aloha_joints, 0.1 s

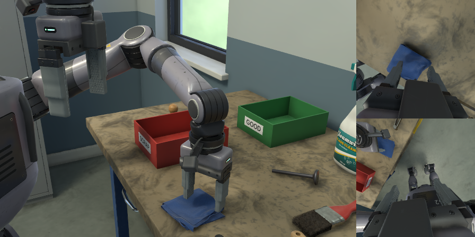R joints 151 -9 -112 60 -24 99 -118, 337 57 304, 0 0 -100, 0 -100 0, 94. L joints 118 33 -123 87 115 -77 118, 496 223 39, -2 2 -100, 96 -26 -2, 66. Torso joints 317. Camera 644 -379 485, -30 87 -39, 95 32 0
[2.063, 0.582, -2.148, 1.515, 2.006, -1.350, 2.065, 0.70, 2.632, -0.150, -1.949, 1.055, -0.423, 1.736, -2.055, 1.00, 0.317]

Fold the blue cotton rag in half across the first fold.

[2.026, 0.575, -2.156, 1.510, 1.985, -1.315, 2.089, 0.70, 2.632, -0.150, -1.949, 1.054, -0.423, 1.736, -2.055, 1.00, 0.317]
